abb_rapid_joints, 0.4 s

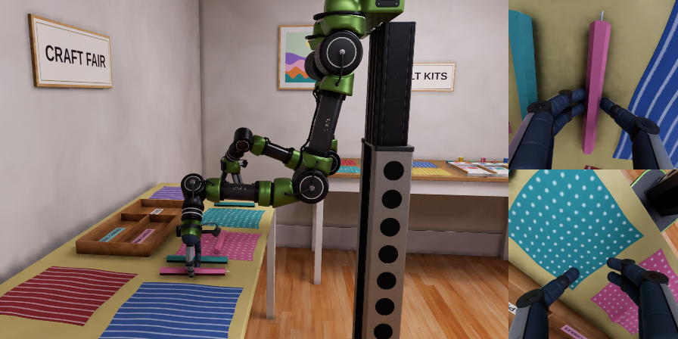R joints -14 -9 121 -32 -86 -131, 437 -190 923, 0 0 -100, -77 64 0, 39, tips 0 -29 145, 12 28 146, -12 28 146. L joints 3 5 89 -40 -93 -91, 488 311 817, 0 0 -100, -7 100 0, 19, tips 0 17 145, 12 -19 146, -12 -19 147. Torso joints 689. Base. Camera 232 1443 1326, 7 -98 -18, -100 -7 1
T_ROB_R: MoveAbsJ [-14.4,-9.0,120.8,-31.8,-86.3,-131.0], vmax, fine, tool0;
T_ROB_R: g_MoveTo 39.4;
T_ROB_R: Set_thumb [0.0,-28.9,145.4];
T_ROB_R: Set_index [11.5,27.6,146.5];
T_ROB_R: Set_middle [-11.5,27.6,146.5];
T_ROB_L: MoveAbsJ [2.8,4.6,88.6,-39.9,-93.0,-91.3], vmax, fine, tool0;
T_ROB_L: g_MoveTo 18.5;
T_ROB_L: Set_thumb [0.0,17.1,145.3];
T_ROB_L: Set_index [11.5,-18.5,146.5];
T_ROB_L: Set_middle [-11.5,-18.6,146.6];
Set_torso [689.0];
Set_base [0.0,0.0,0.0];

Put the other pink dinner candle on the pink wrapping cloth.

T_ROB_R: g_MoveTo 40.2;
T_ROB_R: Set_thumb [0.0,-29.5,145.6];
T_ROB_R: Set_index [11.5,28.4,147.1];
T_ROB_R: Set_middle [-11.5,28.4,147.1];
T_ROB_L: MoveAbsJ [0.9,2.8,99.4,-40.6,-96.7,-100.8], vmax, fine, tool0;
T_ROB_L: g_MoveTo 4.0;
T_ROB_L: Set_thumb [0.0,6.1,141.3];
T_ROB_L: Set_index [11.5,-9.6,143.6];
T_ROB_L: Set_middle [-11.5,-9.6,143.7];
